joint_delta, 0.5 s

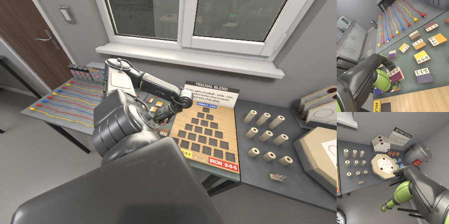R joints 129 40 -84 101 -87 97 -119, 447 -145 479, 0 0 -100, 100 0 0, 96, tips 15 -12 123, 21 106 124, 4 106 125, -13 107 122, -28 104 102. L joints 28 85 -54 125 -104 109 8, 212 437 63, -1 0 -100, 84 -55 -1, 37, tips 15 -20 124, 23 -73 125, 6 -73 125, -10 -41 58, -21 -40 53. Torso joints 390. Base. Head 63 49. Camera 57 71 596, 30 58 -75, 89 -46 0

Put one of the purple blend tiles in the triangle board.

R499500500501500499501500t500500500 L736282370346715521888485t501484497i499509498m500508498r499498498l500498498 T501 B500500500 E499500
